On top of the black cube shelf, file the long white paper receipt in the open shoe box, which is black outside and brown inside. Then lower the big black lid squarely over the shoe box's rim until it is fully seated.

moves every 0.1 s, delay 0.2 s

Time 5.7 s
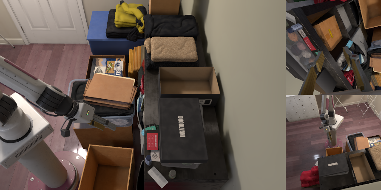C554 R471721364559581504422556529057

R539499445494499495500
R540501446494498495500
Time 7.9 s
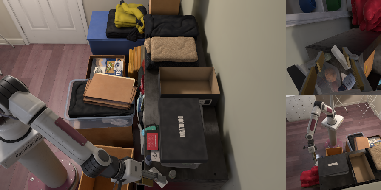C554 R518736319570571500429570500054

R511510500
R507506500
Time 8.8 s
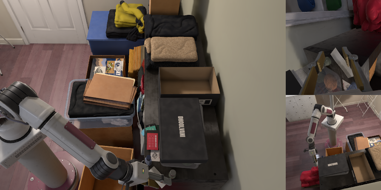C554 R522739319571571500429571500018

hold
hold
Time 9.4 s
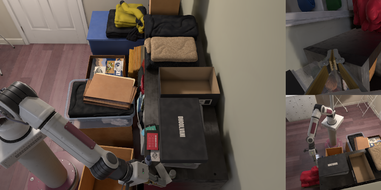C554 R522739319571571500429571500001

hold
R492491500500501499500
R485480501
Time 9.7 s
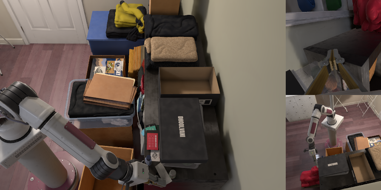C554 R522739319571571500429571500001

R476465504499502499500
R473458509
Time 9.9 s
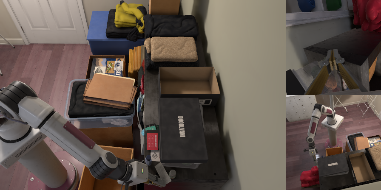C554 R518735320571570499430571500001

R472451516
R474449522500500502500
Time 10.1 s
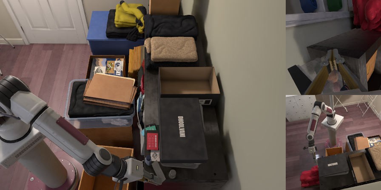C554 R513727321572570498430572501001

R479449531
R485451538499499503500
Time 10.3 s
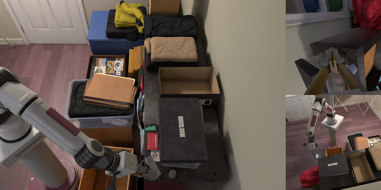C554 R510720324571570498430571501001

R491455544498497502500
R497459549498496502500
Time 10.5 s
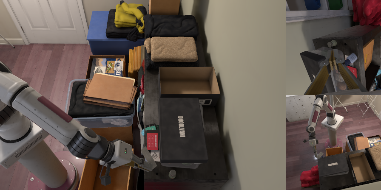C554 R506709333570571498429570500001

R503465552498495502500
R509470555498495502500
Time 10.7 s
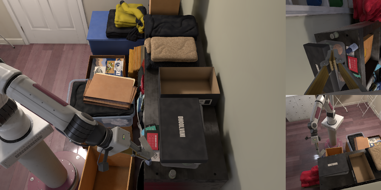C554 R506702342569572498428569497001

R514475557497495502500
R517479559497495502500
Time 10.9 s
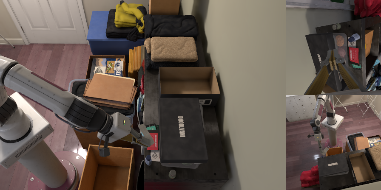C554 R507698349569573499427568494001

R520484560497495502500
R523489559497495502500
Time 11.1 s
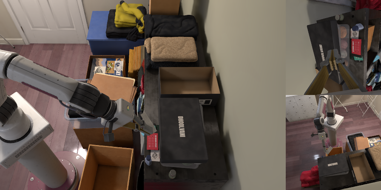C554 R510693359568574499427567491001

R526494559497496502500
R528498558497497502500
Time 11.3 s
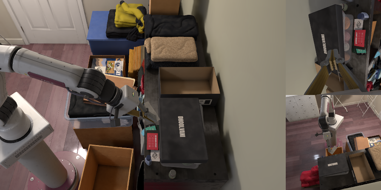C554 R514691370567575500426566487001

R530503557497498502500
R532507555497498501500
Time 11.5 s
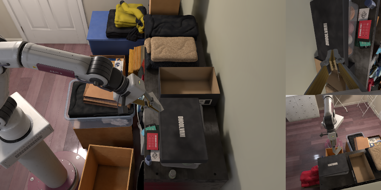C554 R520691383565576499425564484001

R534513553496499500500
R534517551496501500500
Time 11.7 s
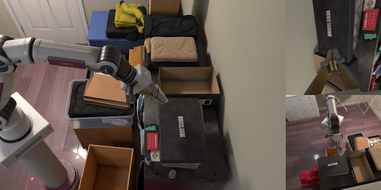C554 R526692393564577498424563482001

R536523548495503500500
R536528545495504499500
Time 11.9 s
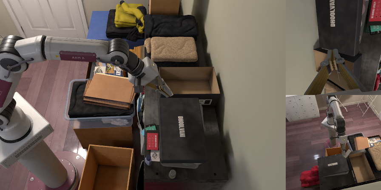C554 R532695402564577495424562481001

R537535540495505499500
R536539534495507498500
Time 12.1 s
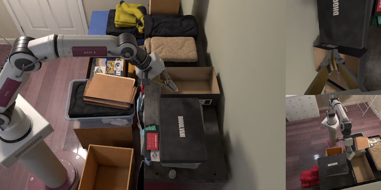C554 R537699408564577492423561481001

R535546526495507498500
R532549519496507498500
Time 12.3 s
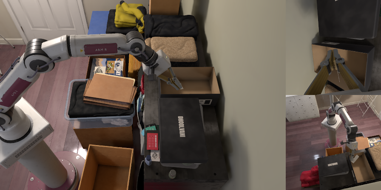C554 R543706414563576487423561482001

R528551511497505499500
R523548506498503500500
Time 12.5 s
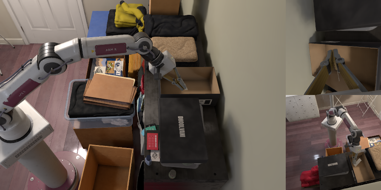C554 R549715418563575482423561484001

R518541500499501501500
R513533497
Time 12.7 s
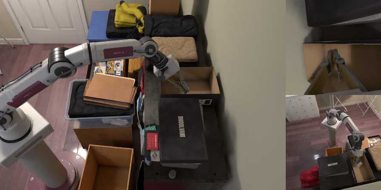C554 R554723420563575479422561485001

R507520497
hold
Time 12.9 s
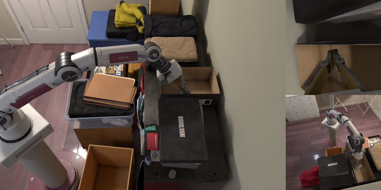C554 R557731419562576479422560485001

hold
hold
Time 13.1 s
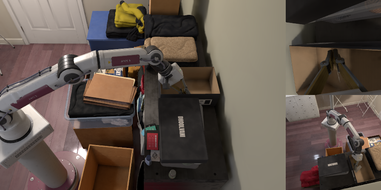C554 R557732419562575479422560485001

hold
hold
R500500500500500500529
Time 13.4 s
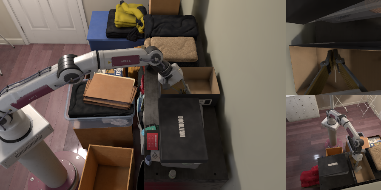C554 R557732419562575479422561485001

hold
hold
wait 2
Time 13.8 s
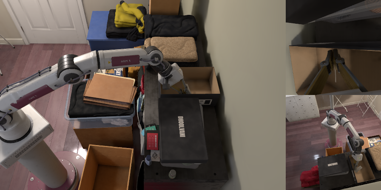C554 R557732419562575479422561485001

hold
hold
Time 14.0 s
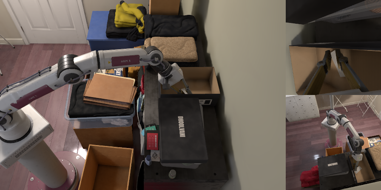C554 R557732419562575479422561485030

hold
R497489502
R493476503501499499500
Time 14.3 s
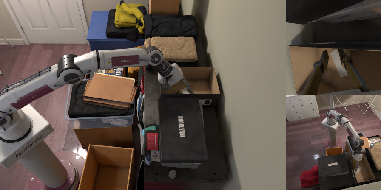C554 R557732419562575479422561485030

R486464504502498498500
R481461503504496498500
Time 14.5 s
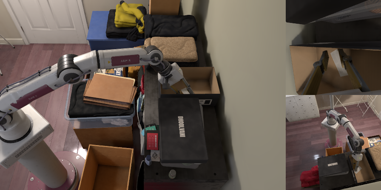C554 R556727420563575480422561485030

R478465503508494497500
R479472501513493495500
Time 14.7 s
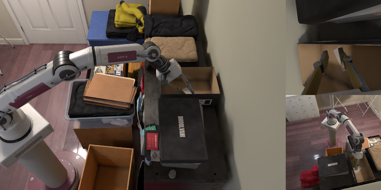C554 R552720420565574483424563484030

R478477500516493492500
R476479499517494490503
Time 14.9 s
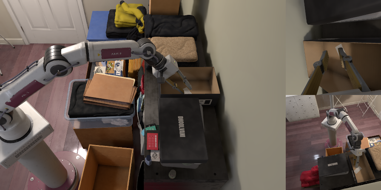C554 R548716420568573493427567486030

R474479497517497488500
R472481495517499487505
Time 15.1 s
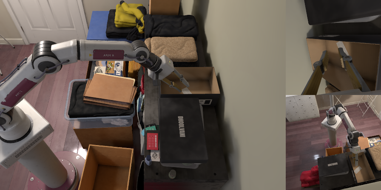C554 R544712420573568503432573491030

R470484493515502485500
R469486491513505484504
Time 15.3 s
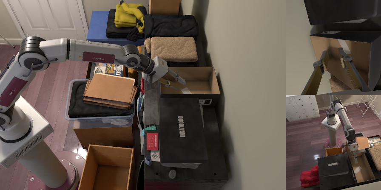C554 R539708420578561510439579499035

R473489494510506486500
R480493496507506490500
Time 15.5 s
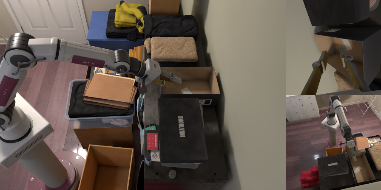C554 R535706418583554511445583505039

R486497496504506493500
R488498494502506494500
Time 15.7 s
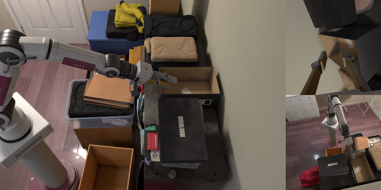C554 R531705417588547511452587512039

R487498493502506494503
R484498493501508492500
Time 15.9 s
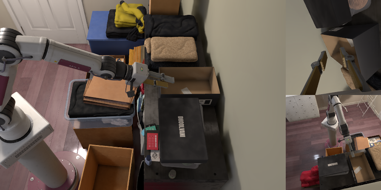C554 R528704416590543508457589515042

R480499492501511489503
R477500490499515487500
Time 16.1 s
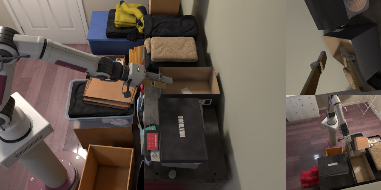C554 R526704415592539505460590518042

R477503487496517487500
R479505488494519489500
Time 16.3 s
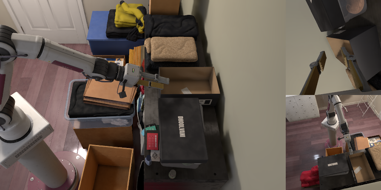C554 R522703414595532497469593521045

R482507489492519491500
R486508490491519492500
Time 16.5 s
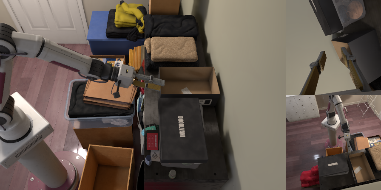C554 R518704411596525486479595521045

R489509491490519493500
R492510492490520493500
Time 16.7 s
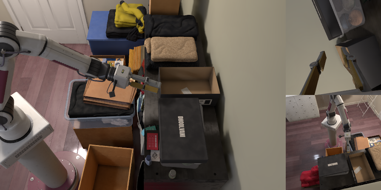C554 R515706409594517471487598517045

R495510493490520494500
R497510494490519495500
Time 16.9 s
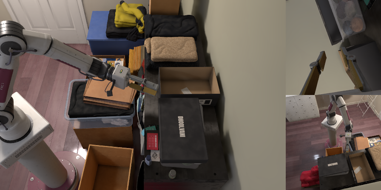C554 R513707408592513462491599513045

R499510495491518496500
R500510496493515497500
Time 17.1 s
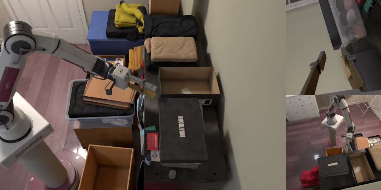C554 R513709406585506448497600506045

R502511497495512497500
R502509498496508498500
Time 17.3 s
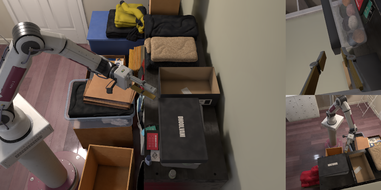C554 R513711406581503442498600503045

R502506499498504499500
hold
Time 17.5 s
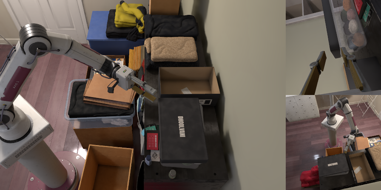C554 R513713406578500437500600501045

hold
R504500497
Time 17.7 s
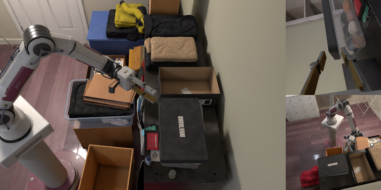C554 R513713405577500436500600500045

R507500494
R509500492
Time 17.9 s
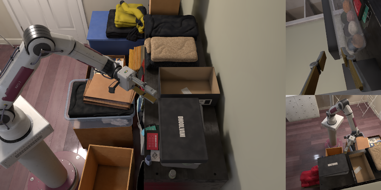C554 R514713405577500436500600500045

R508500493
R507500495
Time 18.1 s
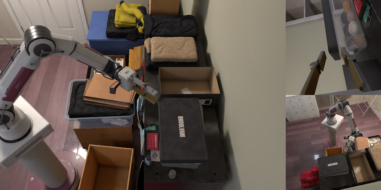C554 R515713404577500436500600500045

R505500496
R503500497
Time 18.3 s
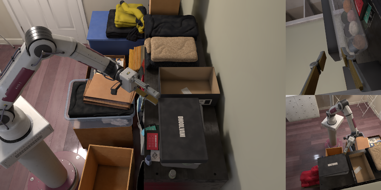C554 R516713403577500436500600500045

hold
hold
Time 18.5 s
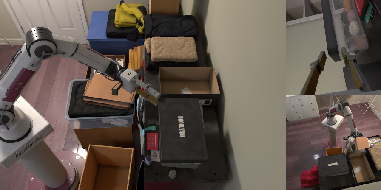C554 R517713402577500436500600500045

R500500500500500500482
hold
hold
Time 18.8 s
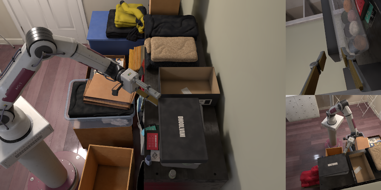C554 R517713402577500436500600500045

hold
hold
hold
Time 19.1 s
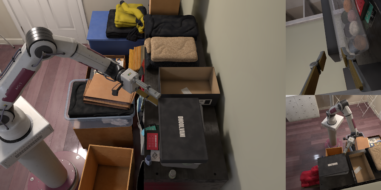C554 R517713402577500436500600500030

R500500500500500500494
hold
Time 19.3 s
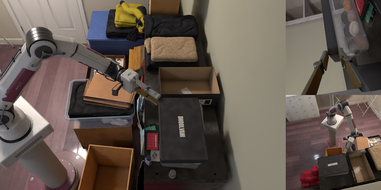C554 R517713402577500436500600500030

hold
R500493500500499500500
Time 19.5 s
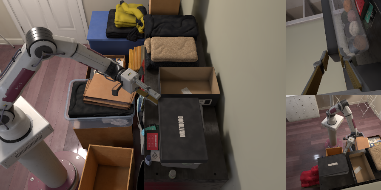C554 R517713402577500436500600500030

R500486501500498500500
R500478501500494500500
R500476501500490500500
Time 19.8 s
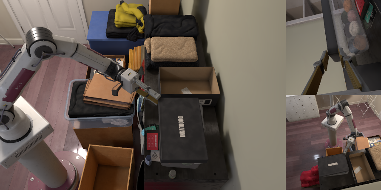C554 R517711402578500437500600500030

R498476501500485500500
R497480502499481499500
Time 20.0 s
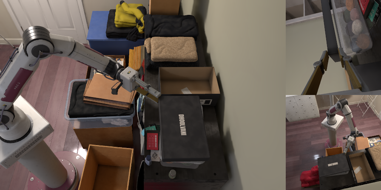C554 R517707402581500441500600500030

R495485503499479499500
R493489503500478500500
